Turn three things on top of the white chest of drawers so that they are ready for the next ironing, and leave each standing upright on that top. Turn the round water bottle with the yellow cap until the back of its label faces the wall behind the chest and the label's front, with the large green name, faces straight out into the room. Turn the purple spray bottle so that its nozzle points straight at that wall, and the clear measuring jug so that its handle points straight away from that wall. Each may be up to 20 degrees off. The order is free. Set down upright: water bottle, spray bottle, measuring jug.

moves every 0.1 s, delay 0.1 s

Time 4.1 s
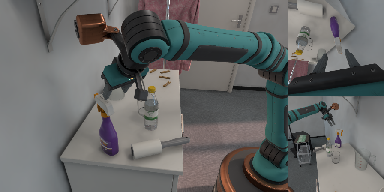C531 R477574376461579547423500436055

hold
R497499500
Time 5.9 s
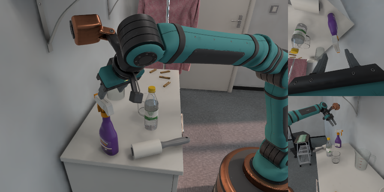C531 R475575377460578548423500436055

R483534521
R483535522
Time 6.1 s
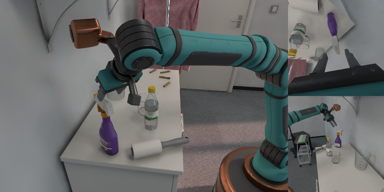C531 R473579379460578548423500436055

R485530520
R491521513
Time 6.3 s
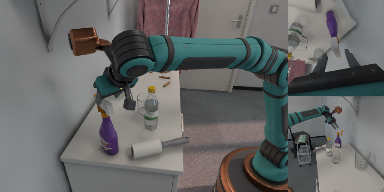C531 R470585383460578548423500436055

R495511508
R497507504
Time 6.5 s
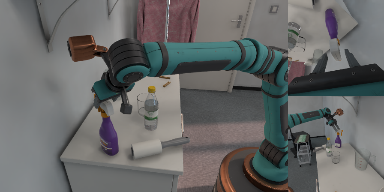C531 R468589385460578548423500436055

R498504503
hold
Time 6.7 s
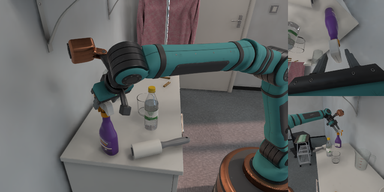C531 R467590386460578548423500436055

hold
hold
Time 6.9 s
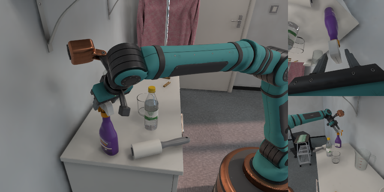C531 R467590387460578548423500436055

R502499500500500500465
hold
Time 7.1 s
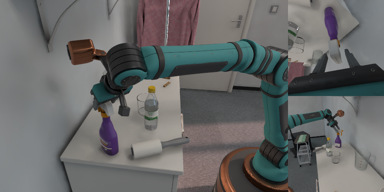C531 R467590387460578548423500436054

hold
hold
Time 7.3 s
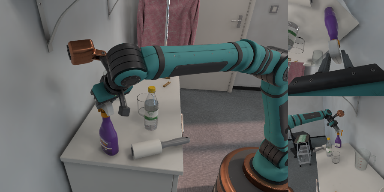C531 R467591387460578548423500436024

hold
R501498499500500500495
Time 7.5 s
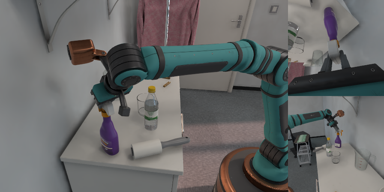C531 R467591387460578548423500436024

R501496499
R501492499
R502487499
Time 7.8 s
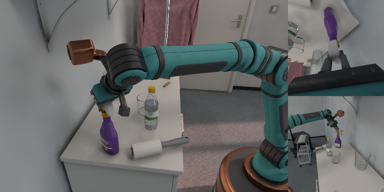C531 R467591387460578548423500436024

R502483500
R503484500
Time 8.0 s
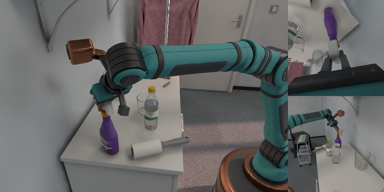C531 R467588387460578548423500436024

R502488499
hold
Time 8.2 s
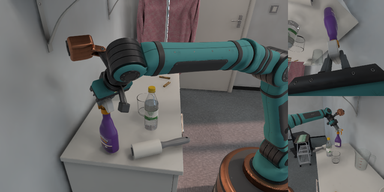C531 R467587387460578548423500436024

R502495499500500501500
hold
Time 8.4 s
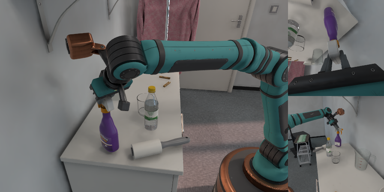C531 R467586386460578548423500436024

hold
R502496499500498500500
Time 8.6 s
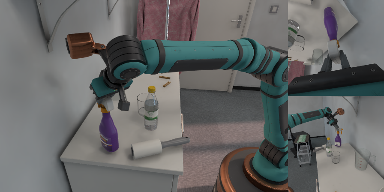C531 R467586387460578548423500436024

R501497499500495500500
R501497499500490500500
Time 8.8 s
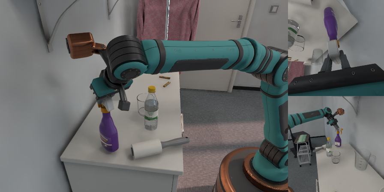C531 R467586386459578547425500434024

R501497498500485501500
R501496498500479500500
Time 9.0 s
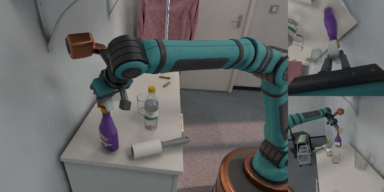C531 R467586386456578544429500429024

R500496497501476500500
R500497497501474500500
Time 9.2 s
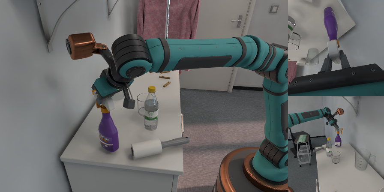C531 R467586386452578540436500423024

R500497497500474500500
R501499497500473500500
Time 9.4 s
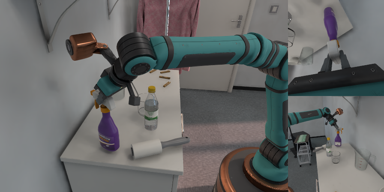C531 R466586385446578531451500413024

R502499497500473500500
R502502497500475501500
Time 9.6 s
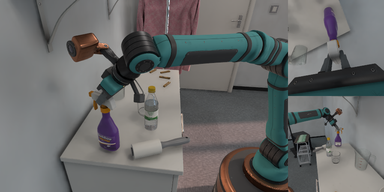C531 R466586385443578525460500408024

R502504498500478500500
R502507498500483500500
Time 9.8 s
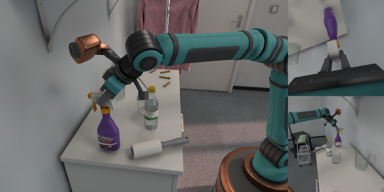C531 R466587385440578516474500404024

R501508498500487500500
R502506499
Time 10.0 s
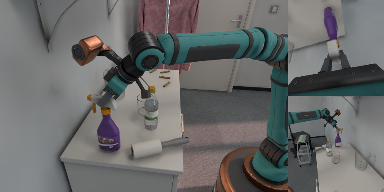C531 R466589384438578510484500401024

R502503500
R502501500
